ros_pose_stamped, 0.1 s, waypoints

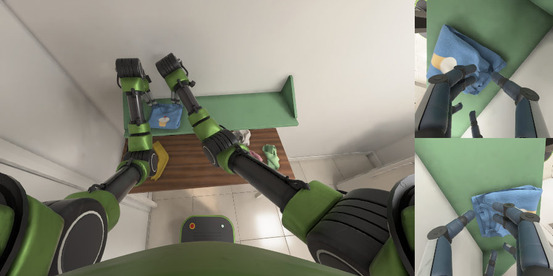R 686 149 1264, 1 9 -100, -99 15 0, 29, tips 0 -24 145, 12 23 147, -12 22 146. L 672 281 1264, 2 -11 -99, 92 40 -2, 25, tips 0 21 145, 12 -21 146, -12 -21 146. Base. Camera 105 2 1830, 52 0 -85, 0 -100 0
right_pose: {position: {x: 0.6860, y: 0.1491, z: 1.2642}, orientation: {x: -0.650, y: 0.758, z: 0.031, w: 0.033}}
right_gripper: {position: 0.0289}
right_thumb: {thumb_x: 0.0000, thumb_y: -0.0236, thumb_z: 0.1451}
right_index: {index_x: 0.0115, index_y: 0.0226, index_z: 0.1468}
right_middle: {middle_x: -0.0115, middle_y: 0.0222, middle_z: 0.1464}
left_pose: {position: {x: 0.6719, y: 0.2812, z: 1.2638}, orientation: {x: 0.546, y: 0.836, z: -0.040, w: 0.041}}
left_gripper: {position: 0.0251}
left_thumb: {thumb_x: 0.0000, thumb_y: 0.0212, thumb_z: 0.1448}
left_index: {index_x: 0.0115, index_y: -0.0209, index_z: 0.1461}
left_middle: {middle_x: -0.0115, middle_y: -0.0211, middle_z: 0.1460}
base: {forward: 0.0000, left: 0.0000, turn_left: 0.000}

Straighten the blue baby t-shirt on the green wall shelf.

right_pose: {position: {x: 0.6780, y: 0.1451, z: 1.2622}, orientation: {x: -0.539, y: 0.839, z: 0.062, w: 0.032}}
right_gripper: {position: 0.0291}
right_thumb: {thumb_x: 0.0000, thumb_y: -0.0241, thumb_z: 0.1452}
right_index: {index_x: 0.0115, index_y: 0.0226, index_z: 0.1474}
right_middle: {middle_x: -0.0115, middle_y: 0.0221, middle_z: 0.1465}
left_pose: {position: {x: 0.6659, y: 0.2832, z: 1.2578}, orientation: {x: 0.446, y: 0.890, z: -0.085, w: 0.050}}
left_gripper: {position: 0.0290}
left_thumb: {thumb_x: 0.0000, thumb_y: 0.0235, thumb_z: 0.1459}
left_index: {index_x: 0.0115, index_y: -0.0226, index_z: 0.1466}
left_middle: {middle_x: -0.0115, middle_y: -0.0229, middle_z: 0.1465}
